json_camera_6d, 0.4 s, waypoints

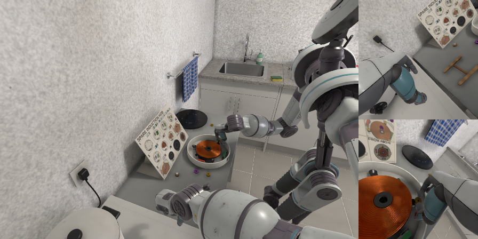R 272 146 1318, 2 83 55, -24 -53 81, 10, tips 20 36 133, 27 77 135, 9 55 83. L -36 378 778, 4 83 56, 77 33 -54, 50, tips 21 -10 153, 21 -106 155, 8 -54 93. Base. Camera 1702, -4 -83 -56
{"right": {"position": [0.272, 0.146, 1.318], "rotation": [-0.972, 0.149, -0.184, -0.235, -0.533, 0.813], "gripper": 0.010, "thumb": [0.020, 0.036, 0.133], "index": [0.027, 0.077, 0.135], "middle": [0.009, 0.055, 0.083]}, "left": {"position": [-0.036, 0.378, 0.778], "rotation": [0.632, -0.453, 0.628, 0.774, 0.332, -0.539], "gripper": 0.050, "thumb": [0.021, -0.010, 0.153], "index": [0.021, -0.106, 0.155], "middle": [0.008, -0.054, 0.093]}, "base": [0.000, 0.000, 0.000]}

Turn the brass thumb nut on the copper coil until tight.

{"right": {"position": [0.271, 0.147, 1.319], "rotation": [-0.904, 0.257, -0.341, -0.426, -0.493, 0.758], "gripper": 0.014, "thumb": [0.024, 0.034, 0.133], "index": [0.026, 0.082, 0.135], "middle": [0.009, 0.054, 0.092]}, "left": {"position": [-0.035, 0.379, 0.778], "rotation": [0.632, -0.453, 0.628, 0.774, 0.332, -0.539], "gripper": 0.049, "thumb": [0.021, -0.010, 0.153], "index": [0.021, -0.106, 0.155], "middle": [0.008, -0.054, 0.092]}, "base": [0.000, 0.000, 0.000]}
